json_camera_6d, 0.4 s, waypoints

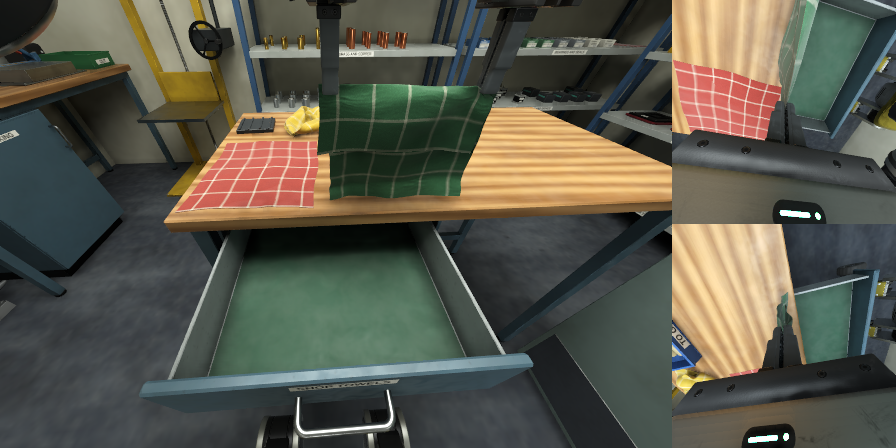R 208 -192 305, 0 73 68, 7 68 -73, 2. L -8 -185 293, 0 73 68, 7 68 -73, 2. Base. Head -3 43. Camera 1115, 0 -73 -68
{"right": {"position": [0.208, -0.192, 0.305], "rotation": [0.998, -0.043, 0.049, 0.066, 0.679, -0.732], "gripper": 0.002}, "left": {"position": [-0.008, -0.185, 0.293], "rotation": [0.998, -0.043, 0.050, 0.066, 0.679, -0.731], "gripper": 0.002}, "base": [0.000, 0.000, 0.000], "head": [-0.050, 0.751]}

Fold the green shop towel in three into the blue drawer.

{"right": {"position": [0.195, -0.176, 0.269], "rotation": [0.998, -0.043, 0.050, 0.066, 0.677, -0.733], "gripper": 0.000}, "left": {"position": [-0.021, -0.168, 0.258], "rotation": [0.998, -0.044, 0.050, 0.067, 0.677, -0.733], "gripper": 0.000}, "base": [0.000, 0.000, 0.000], "head": [-0.047, 0.751]}
